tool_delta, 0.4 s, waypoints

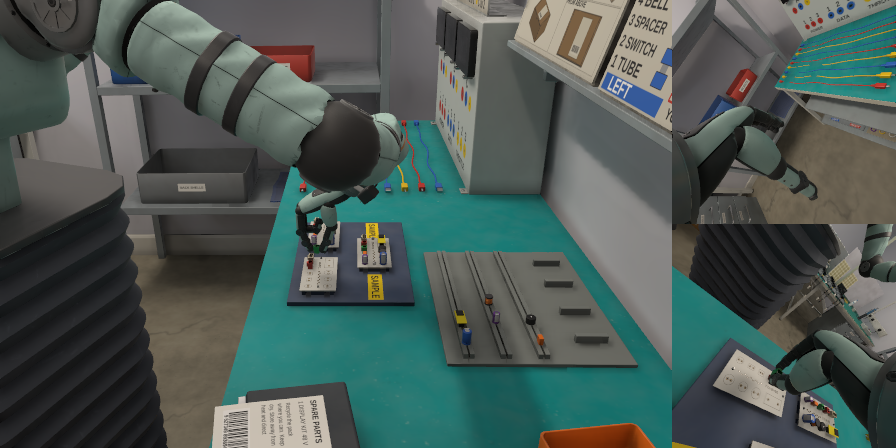R -38 442 871, 0 100 0, -97 0 24, 1, tips 13 30 104, 13 50 105, 6 37 59. L -356 255 1280, 0 100 0, -39 0 -92, 81, tips 13 10 103, 18 -89 104, 3 -89 105. Base. Camera 511, -1 42 91, 100 2 0

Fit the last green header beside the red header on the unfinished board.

R503514518500500477499t500502499i501498500m500500500 L500500500500500500500
